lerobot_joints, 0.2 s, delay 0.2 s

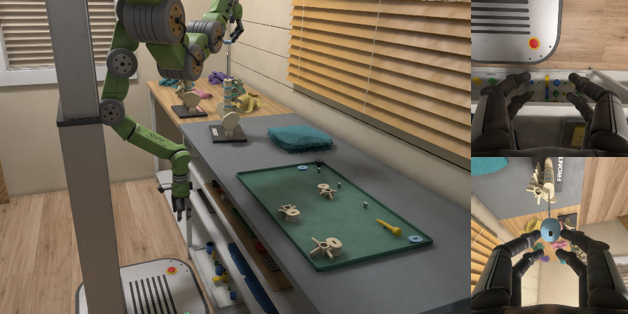R joints -49 46 50 39 140 141 14, 448 319 1153, 9 46 -88, -98 20 0, 29, tips 18 -20 147, 18 25 147, -18 18 146, -18 -18 146. L joints -4 -18 -12 86 162 66 76, 208 189 478, 0 0 -100, 0 100 0, 59, tips 18 38 146, 18 -38 147, -18 -38 147, -18 38 147. Torso joints 669. Base. Camera -92 -1198 1320, 33 86 -39, 94 -35 2
{"right_j1.pos": -49.4, "right_j2.pos": 45.7, "right_j3.pos": 49.6, "right_j4.pos": 39.3, "right_j5.pos": 139.5, "right_j6.pos": 140.6, "right_j7.pos": 14.1, "right_grip.pos": 23, "right_thumb_x.pos": 18.2, "right_thumb_y.pos": -20.1, "right_thumb_z.pos": 146.7, "right_index_x.pos": 18.4, "right_index_y.pos": 24.9, "right_index_z.pos": 146.9, "right_middle_x.pos": -18.4, "right_middle_y.pos": 17.8, "right_middle_z.pos": 146.1, "right_ring_x.pos": -18.4, "right_ring_y.pos": -17.9, "right_ring_z.pos": 145.9, "left_j1.pos": -4.0, "left_j2.pos": -17.9, "left_j3.pos": -12.1, "left_j4.pos": 85.8, "left_j5.pos": 162.1, "left_j6.pos": 65.5, "left_j7.pos": 76.1, "left_grip.pos": 47, "left_thumb_x.pos": 18.4, "left_thumb_y.pos": 37.6, "left_thumb_z.pos": 146.4, "left_index_x.pos": 18.4, "left_index_y.pos": -37.6, "left_index_z.pos": 146.5, "left_middle_x.pos": -18.4, "left_middle_y.pos": -37.6, "left_middle_z.pos": 146.5, "left_ring_x.pos": -18.4, "left_ring_y.pos": 37.6, "left_ring_z.pos": 146.5, "t1.pos": 668.7, "forward.pos": 0.0, "left.pos": 0.0, "turn_left.pos": 0.0}

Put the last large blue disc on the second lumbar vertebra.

{"right_j1.pos": -49.4, "right_j2.pos": 43.0, "right_j3.pos": 48.2, "right_j4.pos": 42.0, "right_j5.pos": 141.1, "right_j6.pos": 138.1, "right_j7.pos": 16.0, "right_grip.pos": 10, "right_thumb_x.pos": 18.2, "right_thumb_y.pos": -16.7, "right_thumb_z.pos": 145.5, "right_index_x.pos": 17.4, "right_index_y.pos": 20.3, "right_index_z.pos": 146.0, "right_middle_x.pos": -18.4, "right_middle_y.pos": 15.8, "right_middle_z.pos": 145.2, "right_ring_x.pos": -18.4, "right_ring_y.pos": -15.3, "right_ring_z.pos": 145.1, "left_j1.pos": -4.0, "left_j2.pos": -17.9, "left_j3.pos": -12.1, "left_j4.pos": 85.8, "left_j5.pos": 162.1, "left_j6.pos": 65.5, "left_j7.pos": 76.1, "left_grip.pos": 47, "left_thumb_x.pos": 18.4, "left_thumb_y.pos": 37.8, "left_thumb_z.pos": 146.4, "left_index_x.pos": 18.4, "left_index_y.pos": -38.1, "left_index_z.pos": 146.6, "left_middle_x.pos": -18.4, "left_middle_y.pos": -38.1, "left_middle_z.pos": 146.6, "left_ring_x.pos": -18.4, "left_ring_y.pos": 38.1, "left_ring_z.pos": 146.6, "t1.pos": 668.7, "forward.pos": 0.0, "left.pos": 0.1, "turn_left.pos": 0.0}
